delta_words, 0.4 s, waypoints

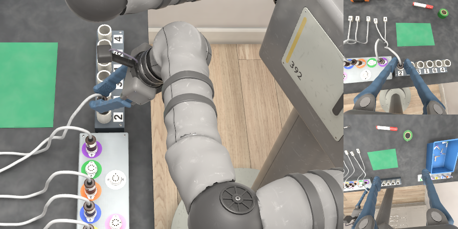R -263 776 794, 0 100 0, -9 0 100, 124. L -75 968 550, -57 82 9, 16 0 99, 19. Camera 1097, 6 88 47, 100 -6 0

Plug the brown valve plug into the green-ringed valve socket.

R right 0 L right 2 up 12 near 85 cw 1 tipleft 3 close 19
